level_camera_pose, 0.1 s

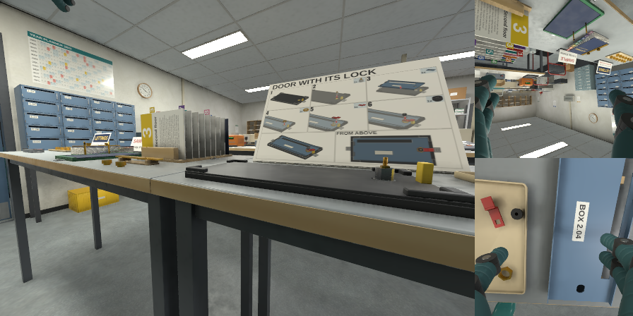R 475 -36 113, 9 99 12, 93 -4 -37, 108, tips 0 -64 145, 12 62 147, -12 62 147. L -403 -275 338, -9 50 86, -100 -8 -6, 126, tips 0 75 145, 12 -74 147, -12 -74 147. Base. Camera 60, 0 9 100, 100 0 0
R619491278509599512593496463108t500500500i500500500m500500500 L399431335491550586400492494126t500500500i500500500m500500500 B500500500

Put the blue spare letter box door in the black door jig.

R628492275503600504588499452109 L399431334
